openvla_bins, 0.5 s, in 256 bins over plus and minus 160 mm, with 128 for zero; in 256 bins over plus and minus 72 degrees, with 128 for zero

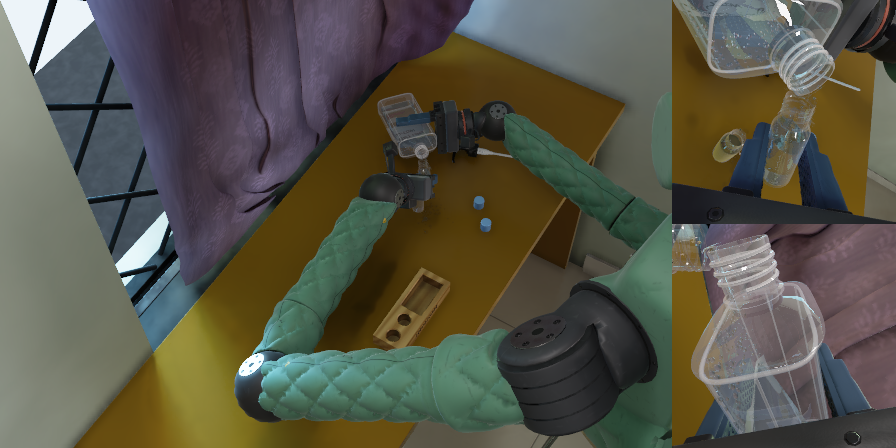R 146 -200 2176, -99 12 4, -11 -72 -68, 49. L 195 -98 2146, 50 -19 84, 86 10 -49, 24. Base. Camera 1860, -5 -57 -82

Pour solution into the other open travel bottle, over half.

126 122 129 112 132 126 91 128 128 128 128 128 128 0 128 128 128
